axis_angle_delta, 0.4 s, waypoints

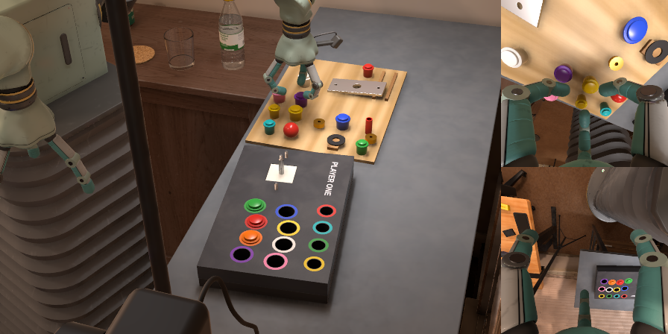R 305 -168 274, 0 0 -100, 0 100 0, 142, tips 0 -82 147, 71 41 147, -71 41 147. L 257 521 71, 0 0 -100, 99 -12 0, 47, tips 0 31 133, 27 -16 133, -27 -16 133. Base. Camera 1208 -625 1022, -55 57 -61, 74 67 -5

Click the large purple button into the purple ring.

right position: 0.0 0.0 0.0
left position: -2.3 4.1 -2.3; rotation: -0.03 0.02 1.00 4.0; gripper: 4.7; thumb: 0.0 -0.1 0.0; index: 0.0 0.1 0.0; middle: 0.0 0.0 0.0
base: 0.0 0.0 0.0
